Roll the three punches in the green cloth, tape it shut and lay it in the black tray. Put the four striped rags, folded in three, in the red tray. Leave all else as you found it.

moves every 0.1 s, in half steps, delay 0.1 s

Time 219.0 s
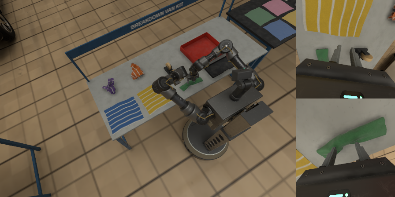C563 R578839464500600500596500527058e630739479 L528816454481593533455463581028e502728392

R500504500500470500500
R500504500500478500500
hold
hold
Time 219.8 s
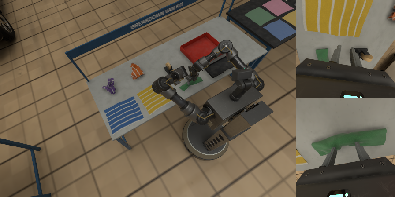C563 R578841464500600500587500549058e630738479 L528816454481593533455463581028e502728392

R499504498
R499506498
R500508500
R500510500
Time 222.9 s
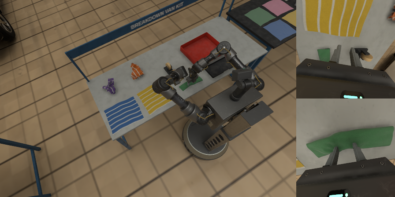C563 R578846464500600500588500548044e628743480 L528816454481593533455462581028e502728392

R493504512
R493504514500498500500
R494506516
R494506516
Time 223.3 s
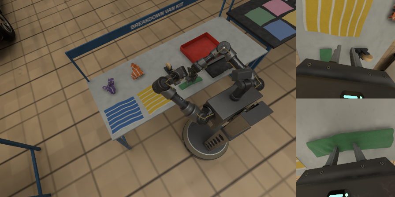C563 R577846466500600500587500549044e628743480 L528816454481593533455462581028e502728392

R492506517
R494506516
R494506516
R494506516
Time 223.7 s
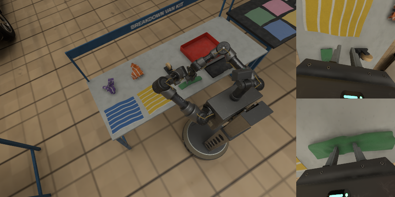C563 R575846469500600500587500549044e627743480 L528816454481593533455462581028e502728392

R494504516500498500500
R491506515
R493506514
R493506514
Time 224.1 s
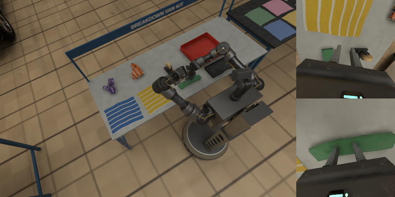C563 R573846472500600500587500549044e627744480 L528816454481593533455462581028e502728392

R493506514
R493506514
R493506514
R493506514
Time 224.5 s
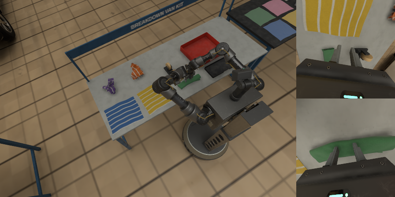C563 R572846475500600500587500549044e626745479 L528816454481593533455462581028e502728392

R493506514500498500500
R493504514
R493506514
R497506509
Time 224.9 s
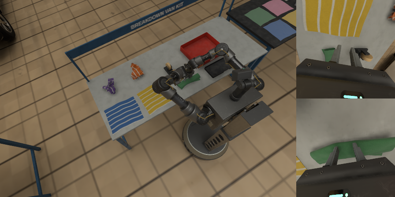C563 R570846477500600500586500550044e625746479 L528816454481593533455462581028e502728392

R499504506
hold
hold
hold
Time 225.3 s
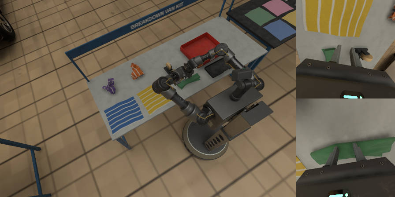C563 R570846478500600500586500550044e625746479 L528816454481593533455462581028e502728392

hold
R500496500
R500492500500502500500
R502490499500504500500
R504486495500506500500
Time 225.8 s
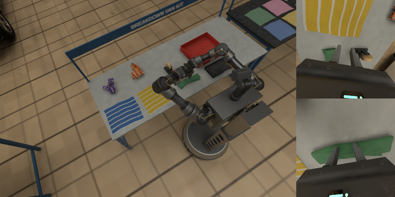C563 R570845478500600500587500550044e625745479 L528816454481593532455463581028e502728392

R510488486
R514494477
R516498473
R515500476
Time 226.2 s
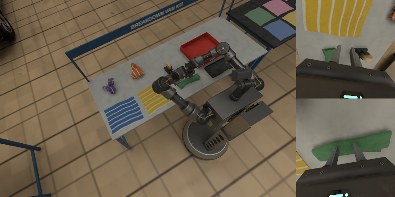C563 R571843475500600500588500548044e627744479 L528816454481593533455463581028e502728392

R512504482
R509510487
R503512493
R501510497
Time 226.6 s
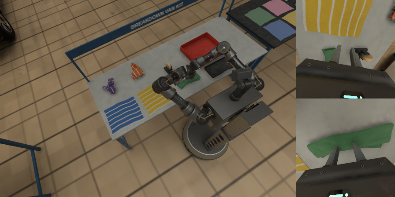C563 R574844471500600500588500548044e628743480 L528816454481593533455463581028e502728392

R502506499
hold
hold
R500500500
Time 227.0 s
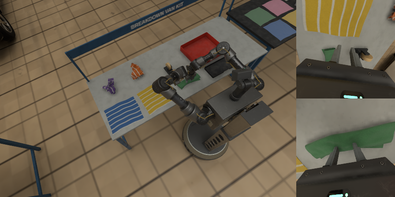C563 R574846471500600500588500548044e628744480 L528816454481593533455463581028e502728392

hold
R500502500
R500504500
R500506500
R500506500
hold
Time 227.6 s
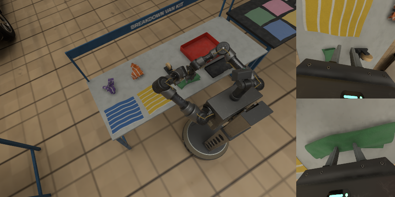C563 R574846471500600500588500548044e627745480 L528816454481593533455462581028e502728392

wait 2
R499506503
R497506509
R493504514502498499500
R491504515
R491506515
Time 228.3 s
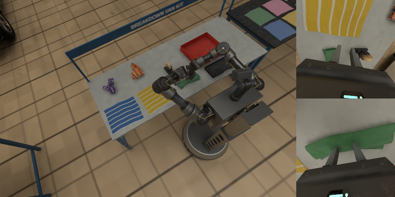C563 R573846472500600500588500548044e627745480 L528816454481593533455462581028e502728392

R493506514501498502500
R494504516
R494504516
R493506514
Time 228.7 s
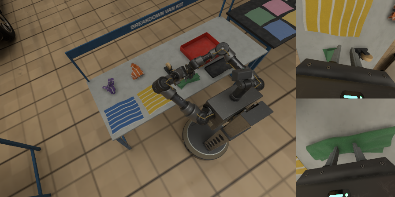C563 R572846475500600500587500549044e627746480 L528816454481593533455462581028e502728392

R493506514500498500500
R491506515
R491506515500498500500
R491506515
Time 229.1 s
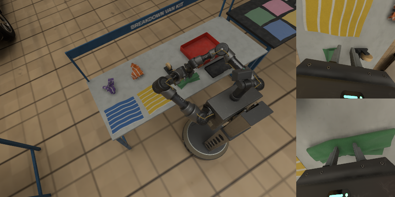C563 R570846478500600500587500550044e626746480 L528816454481593533455462581028e502728392

R493506514500498500500
R493506514
R493506514500498500500
R492506517
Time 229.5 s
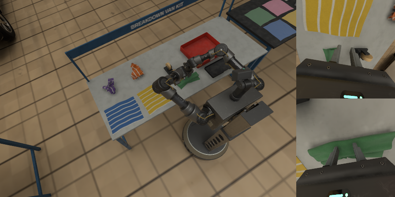C563 R568846481500600500586500551044e625747479 L528816454481593533455462581028e502728392

R491506515500498500500
R493506512
hold
R499506503
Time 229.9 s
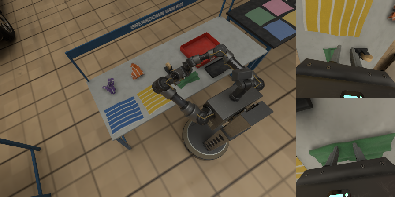C563 R567846484500600500586500552044e624748478 L528816454481593533455462581028e502728392

hold
hold
R498498501
R500494500500502500500
R501492497501504502500
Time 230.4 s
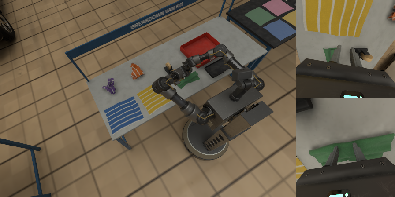C563 R567846484500600500586500552044e623748478 L528816454481593533455462581028e502728392

R505490492
R509492485
R512496478
R510502482
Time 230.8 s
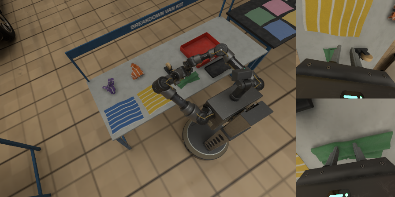C563 R568844482499600500587500550044e625746479 L528816454481593533455463581028e502728392

R506506487
R505510492
R502510496
hold
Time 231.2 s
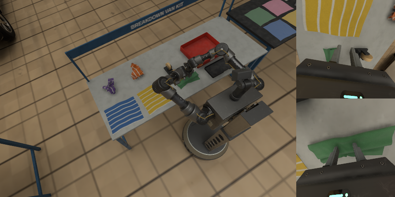C563 R569845479499600500587500550044e626746480 L528816454481593533455463581028e502728392

hold
hold
hold
R502502499
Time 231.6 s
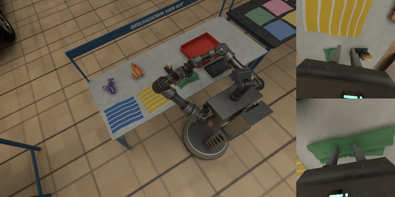C563 R569846479500600500587500550044e626747480 L528816454481593533455463581028e502728392

R502504499
hold
R500506500
R498506504
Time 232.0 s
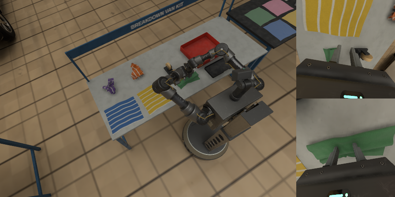C563 R569846479499600501587500550044e626747480 L528816454481593533455462581028e502728392

R494506509
R493506514
R493506514
R493506514
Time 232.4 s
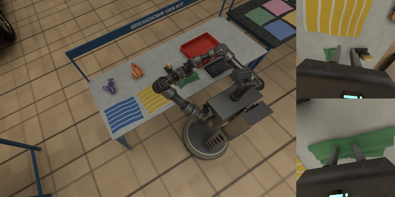C563 R568846481500600500587500550044e625747479 L528816454481593533455462581028e502728392

R494506516
R494506516
R494506513
R495506508
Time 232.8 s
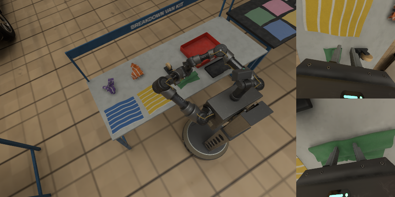C563 R567846483500600500587500550044e624748479 L528816454481593533455462581028e502728392

hold
hold
hold
R499498503502502499490 L504504502499500498496
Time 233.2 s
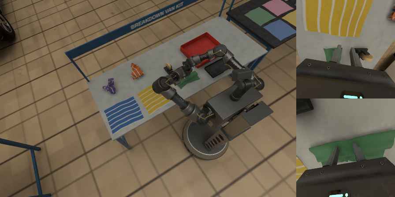C563 R567846484500600500587500550044e624749479 L528816454481593533455462581028e502728392

R499490503502502499490 L511506502497500499500
R502480503500502500490 L518510505494502499500
R506474501500502500492 L525512505493502497500
R508478502500514500500 L528514506493502497500
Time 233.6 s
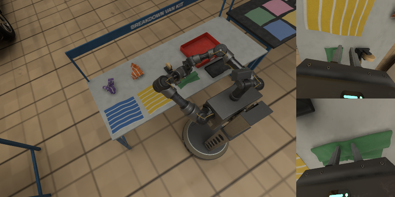C563 R567843484500600500587500549034e624747478 L531818455482594530455465582024e503728394

R508486502500528500500 L525514505495502496500
R513490501500536500500 L523516506495502496500
R515492497499536498500 L523516506493502497500
R521492496499536498500 L526516507493500497500
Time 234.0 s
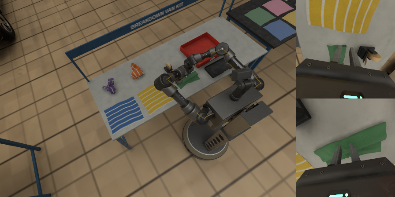C563 R569840484500600501595500531026e626746480 L536821456485595526455470584024e505730399

R524494496500536500500 L525514505493500497500
R526494495500536500500 L523516506493502497500
R526496495500536500500 L523516506493502497500
R525496494500536500500 L523518506492502495500
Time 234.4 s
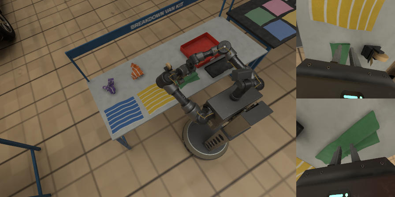C563 R574839484501600500600499505026e631746483 L541824457487597522455475586024e508732404

R527496494500536500500 L523516506492502495500
R526496493500536500500 L523516509492504495500
R525498494500536500500e520500513 L523516506491504494500
R519500493500534500500e515498509 L522518508490502495500
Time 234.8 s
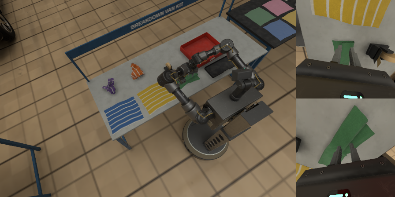C563 R579838482500600500598500479026e636746487 L546828459491598516456481588024e511734409

R517500494500536500500 L522518508491502497500
R516502495499536498500 L522518508492504495500
R516502495497536499500 L523518506491504494500e516510518
R514502496500534500500 L520518506490502495500
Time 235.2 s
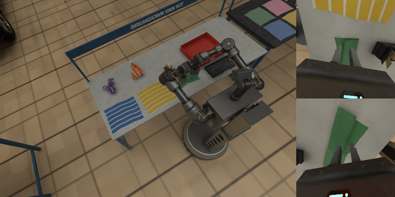C563 R583839481501600500589499454026e639747489 L550832461495599510458489590024e514737414

R516504495500536500500 L522518508491502497500
R513506494500536500500 L520518506492502495500
R513510494500536500500 L519520504492504495500
R511510495500536500500 L518520505492502495500
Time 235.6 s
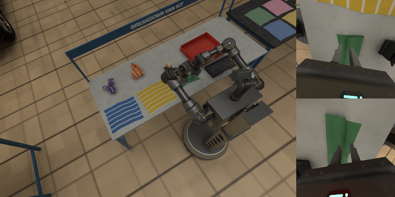C563 R586840480500600500574500432026e642749492 L555836462498600503459496591024e517740418

R511510495500534500500 L518520505
R511510495500536500500 L518522505499500498500
R510512493500534500500e506506506 L517522504
R508510495500528500500e504500502 L512518504
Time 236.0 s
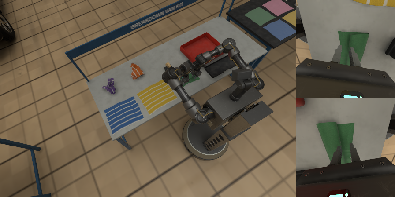C563 R588842479500600500553500415026e643752494 L558840463500600500460500591024e520744422

R505506497500520500500e499496498 L508512502
R503504498 L506508501
R501500497500504500500
L500500500
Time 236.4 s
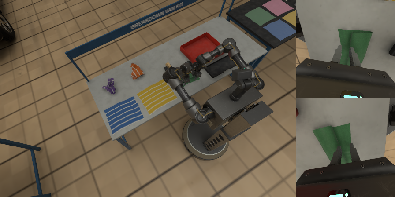C563 R589843479500600500543500410026e644752494 L560843464500600500460500591024e521746424

hold
R500500500 L499498498500500500496
R503502501500498500500 L500502496500498500500
R504506500 L497504492500496500500
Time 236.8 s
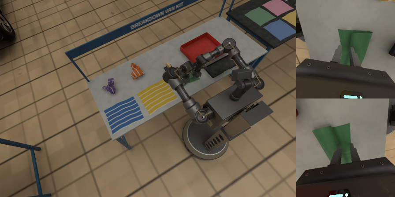C563 R589843479500600500542500409026e644752494 L560843463500600500460500591024e521746424

R506510498500496500500 L494508487500492500500
R506512498 L492510484500490500500
R507512500500496500500 L494512483498490501500
R506512501 L495510489498490501500
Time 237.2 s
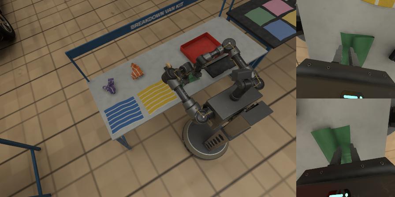C563 R590845478500600500544500410026e644753494 L558845461500600500454500589020e519747423

R504512500 L498512494500492500500
R503512501 L498512497500494500500
R500512500 L496514498
R498510501 L497514499
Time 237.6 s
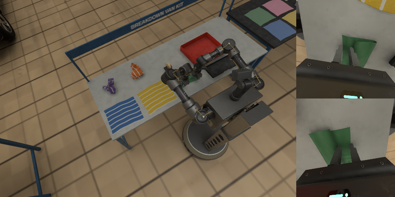C563 R591848479500600500545500411026e645755495 L558847459500600500450500586020e518749423

R498508501 L499510503
L499508503
R500502500
hold
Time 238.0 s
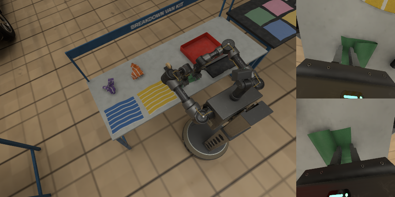C563 R591849479500600500545500411026e644756495 L557849460500600499450500586020e518751423

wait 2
L500500500
R502504499 L500502500
R500506500 L500506500
R500506500 L500506500
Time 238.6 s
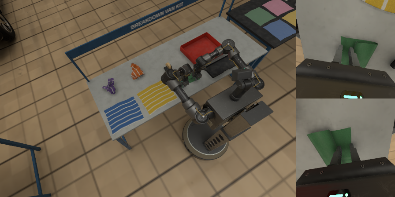C563 R591850479500600500545500411026e644756495 L557850460500600500450500586020e518751423

R500506500 L500506500
L500508500
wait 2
R500506500499500498497 L500506500500500500497
R499506503 L499506503
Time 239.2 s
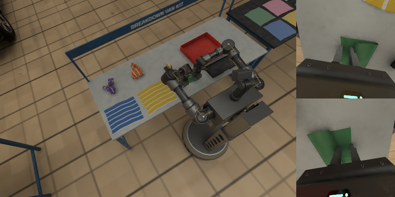C563 R591850479500600500545500411026e644756495 L557850460500600500450500586020e518751424

R498506504 L498506504
R497506507500500500497 L498506504500500500497
L498506504
R499506506500500500497 L496506505500500500497
